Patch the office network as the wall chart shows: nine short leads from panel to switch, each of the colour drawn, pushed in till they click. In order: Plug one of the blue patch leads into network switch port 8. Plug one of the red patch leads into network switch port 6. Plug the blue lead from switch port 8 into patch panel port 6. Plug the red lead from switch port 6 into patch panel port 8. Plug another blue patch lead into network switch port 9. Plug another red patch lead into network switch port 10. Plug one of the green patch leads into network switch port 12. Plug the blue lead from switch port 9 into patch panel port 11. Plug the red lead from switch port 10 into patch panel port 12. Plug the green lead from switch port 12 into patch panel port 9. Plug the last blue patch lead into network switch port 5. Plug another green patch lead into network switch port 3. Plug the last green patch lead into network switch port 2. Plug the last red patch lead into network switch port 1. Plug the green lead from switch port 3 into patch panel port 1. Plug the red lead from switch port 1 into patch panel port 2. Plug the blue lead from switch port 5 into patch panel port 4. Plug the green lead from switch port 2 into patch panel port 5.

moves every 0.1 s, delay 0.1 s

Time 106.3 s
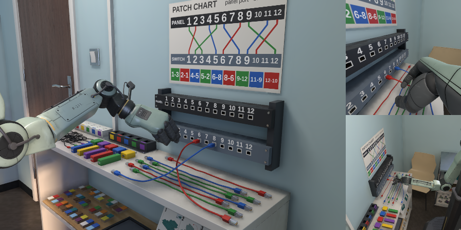C511 R495565493535581546586490450012t519534649i520578650m508552589r487548580e404542404

R470515498485468504500
R471515499485467503500
R471515499486468502500
R471516499486467502500
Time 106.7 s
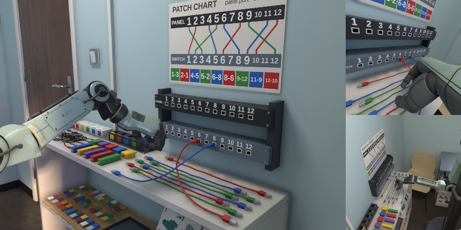C511 R481572492510593536599489499012t519534649i520578650m508552590r487548580e400544396

R470517499487467501500
R470516500489467501500
R471515499490468501500
R474514499492471501500
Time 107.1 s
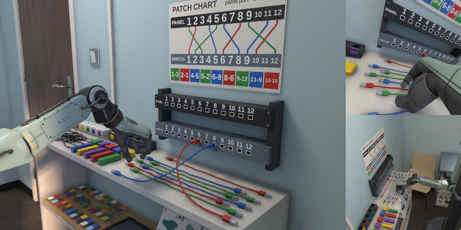C511 R467579491495598519588495548012t519534649i520578650m508552590r487548580e398544392

R480511499495477501500
R487508500497484501500
R493504500498492501500
R497502500499497501500
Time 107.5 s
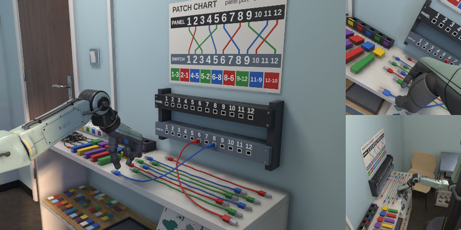C511 R459583491491599510570499572012t519534649i520578650m508552590r487548580e398544391

hold
hold
hold
R498503502
R495507506
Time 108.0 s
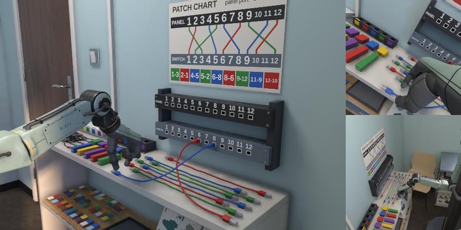C511 R458584491490599509568500573012t519534649i520578650m508552590r487548580e398544391

R492511510
R490513511501501499500
R492513508
R495511504500500500500
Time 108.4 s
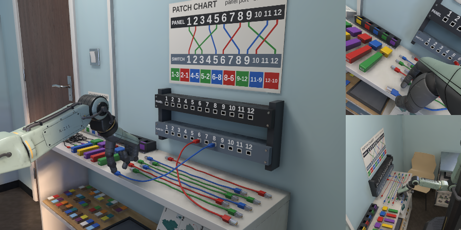C511 R455589495490599510569500573012t519534649i520578650m508552590r487548580e397544392

R498508502
R500505501
R500502500
hold
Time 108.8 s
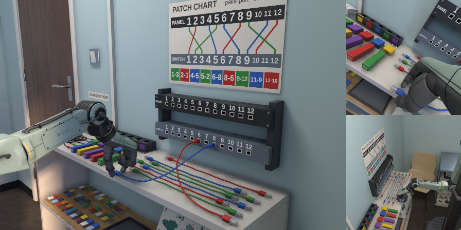C511 R454592496490599510568500573012t519534649i520578650m508552590r487548580e397544392

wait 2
Rt500503500i500497500
Rt500504500i500495500
Rt500504500
Rt500504500i501495500
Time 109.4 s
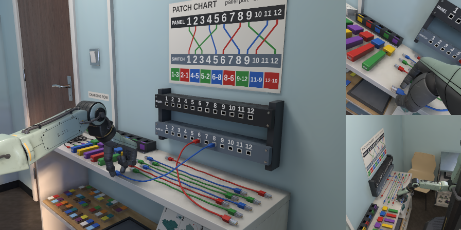C511 R454592496490599510568500573007t520538649i521575650m508552590r487548580e397544392

Rt500504500i501495500
Rt500504500i501495500
Rt500504500i501494500
Rt500502499i500496499
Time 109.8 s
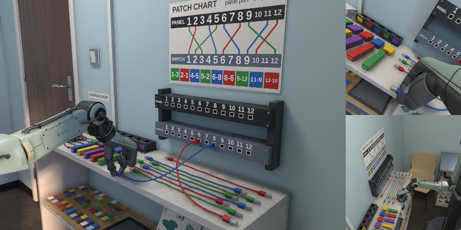C511 R454592496490599510568500573002t520541649i522571651m508552590r487548580e397544392

Rt500507498i501492497m500500497r500500497
Rt501512496i502488495m500499496r500500496
hold
Rt502513496i502488496m500500496r500500496
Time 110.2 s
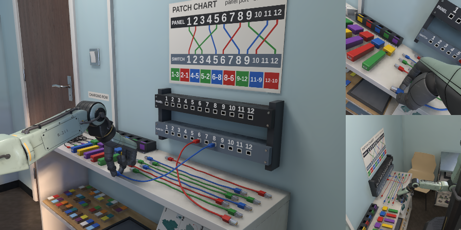C511 R454592496490599510568500573000t519542648i522570650m508551586r487548576e397544392

Rm500500496
Rm500500496r500500497
Rm500500496r500501497
R500499500
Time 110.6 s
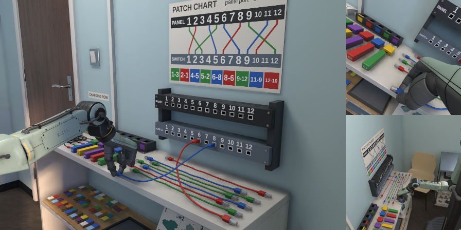C511 R454592496490599509568500573000t520542648i522570650m508552581r487549573e397544392

R500497500m500500496r500501497
R502491500500502500500
R506484498500505500500m500501497r500501497
R512478496500510500500
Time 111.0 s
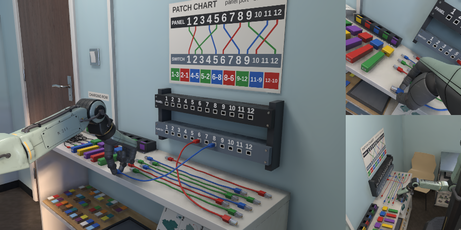C511 R455588495491599510571500570000t520542648i522570650m508552577r487550569e398544392

R519473494500516500500
R524470492500521500500m500501499r499502499
R527469491500525500500
R529469490500527500500
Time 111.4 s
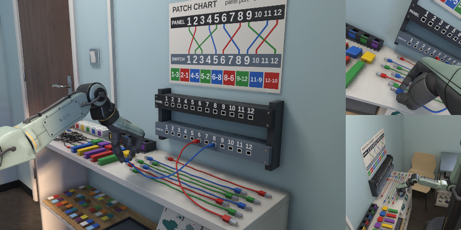C511 R465576492494599513589500546001t520542648i522570650m508554576r486552567e400544396

R530469490500528500500
R530469490501529500500
R529469491501529499500
R529469491502529499500
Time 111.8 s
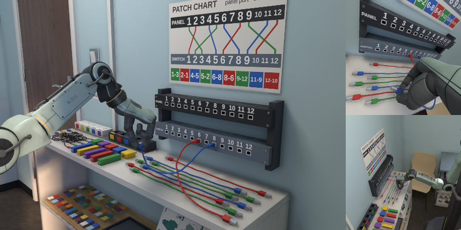C511 R478562488500599517600499505001t520542648i522570650m508554576r486552567e406541405

R529468491502529499500
R529468490502529499500
R529469491502529498500
R528470492502529498500
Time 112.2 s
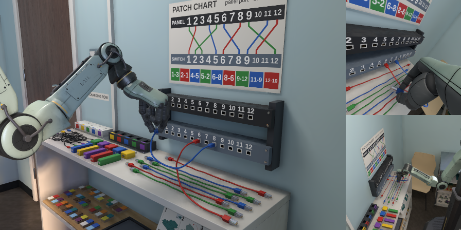C511 R491549484509598519592499462001t520542648i522570650m508554576r486552567e415536417

R527471494502527497500
R525476497501523498500
R520483500501517499500
R514490502500510499500
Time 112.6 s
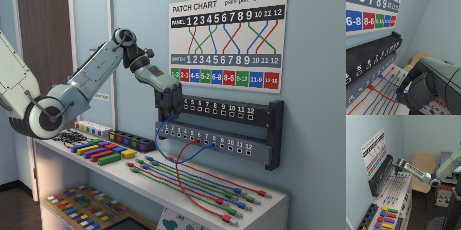C511 R502538482518597518574498433001t520542648i522570650m508554576r486552567e424528429

R508496503499504500500
R504498502
R501499501500500500500
hold
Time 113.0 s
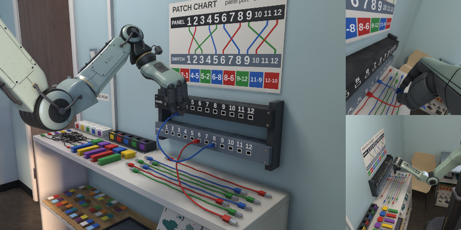C511 R504537483519597516571498430001t520542648i522570650m508554576r486552567e426526431

R500500500
hold
R502500502
R507500507499501502500
R512500512498502503500
R516500516497503504500
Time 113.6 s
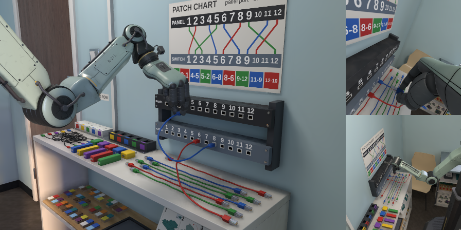C511 R507537486517598514570498429001t520542648i522570650m508554576r486552567e429523434

R518500518497503505500
R519499519497502505500
R517499516497502504500
R513499513498502503500
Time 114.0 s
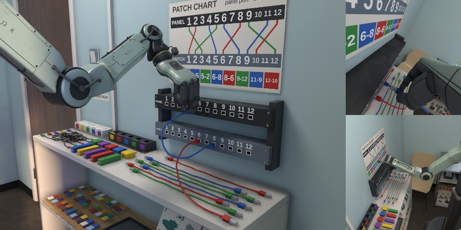C511 R515537493510599509568500426001t520542648i522570650m508554576r486552567e437512443

R508500509499501502500
hold
hold
hold
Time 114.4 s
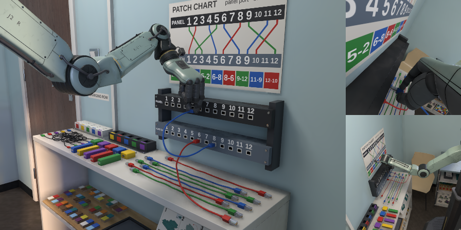C511 R517537495508599507567500426001t520542648i522570650m508554576r486552567e439508446

hold
hold
hold
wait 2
R500499501499500499500
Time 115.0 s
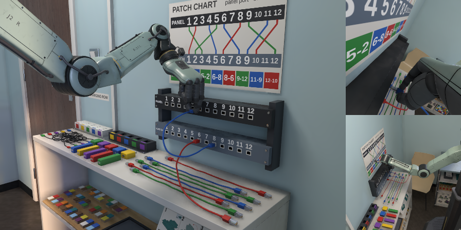C511 R517537495508599508567500426001t520542648i522570650m508554576r486552567e439508446

R501499502499499499500
R502499503
R502499502
R503499502
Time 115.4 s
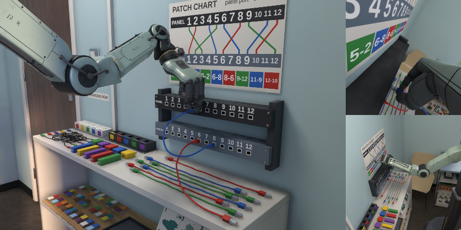C511 R518537496509599507567499426001t520542648i522570650m508554576r486552567e439507446

R503500503
R503500503
R502500503
hold
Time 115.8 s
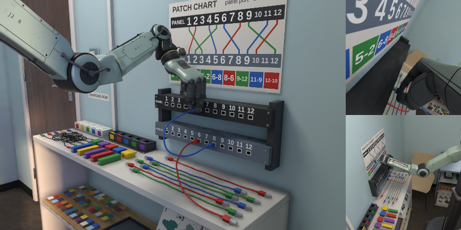C511 R519537497509599507568499426001t519542648i522570650m508554576r486552567e440505447

Rt503512496
R501500500
hold
hold
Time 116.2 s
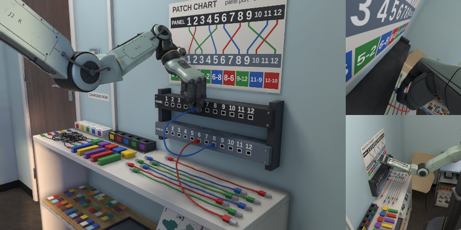C511 R519537498509599507567499426001t520542648i522570650m508554576r486552567e440505447

R501500501
R502500502
R503500503
R503500503
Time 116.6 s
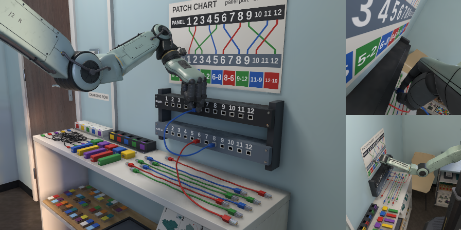C511 R519537498509599507567499426001t520542648i522570650m508554576r486552567e441505448

hold
R502499502
hold
hold
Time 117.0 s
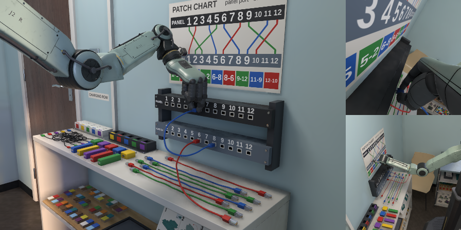C511 R520537498509599507567499426000t519542648i522570650m508554576r486552567e441504448

R502500502
hold
hold
R501499501t503509498i501491497
